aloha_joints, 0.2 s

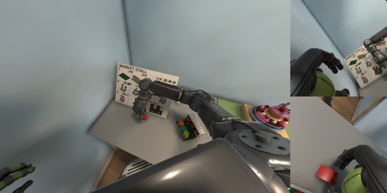R joints 50 31 -63 88 84 -90 -86, 407 -116 49, 12 -11 -99, -70 70 -16, 41, tips 15 19 124, 24 75 125, 7 75 125, -10 40 66, -22 39 60. L joints 54 133 -110 135 23 58 29, 199 303 270, 55 -54 -64, -45 46 -77, 42, tips 15 -18 124, 24 -76 126, 6 -75 125, -10 -40 66, -21 -39 59. Torso joints 412. Base. Head -19 51. Camera 92 -23 636, 60 -21 -77, -32 -95 0
[0.950, 2.322, -1.926, 2.351, 0.405, 1.010, 0.501, 0.44, 0.015, -0.018, 0.124, 0.024, -0.076, 0.126, 0.006, -0.075, 0.125, -0.010, -0.040, 0.066, -0.021, -0.039, 0.059, 0.876, 0.540, -1.101, 1.543, 1.473, -1.571, -1.505, 0.43, 0.015, 0.019, 0.124, 0.024, 0.075, 0.125, 0.007, 0.075, 0.125, -0.010, 0.040, 0.066, -0.022, 0.039, 0.060, 0.412, 0.000, 0.000, 0.000, -0.330, 0.885]

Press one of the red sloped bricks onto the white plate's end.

[0.950, 2.322, -1.926, 2.352, 0.405, 1.010, 0.501, 0.44, 0.015, -0.018, 0.124, 0.024, -0.076, 0.126, 0.006, -0.075, 0.125, -0.010, -0.040, 0.066, -0.021, -0.039, 0.058, 0.865, 0.536, -1.106, 1.527, 1.464, -1.558, -1.520, 0.43, 0.015, 0.019, 0.125, 0.024, 0.074, 0.125, 0.006, 0.075, 0.125, -0.010, 0.040, 0.066, -0.021, 0.039, 0.060, 0.412, 0.000, 0.000, 0.000, -0.330, 0.885]
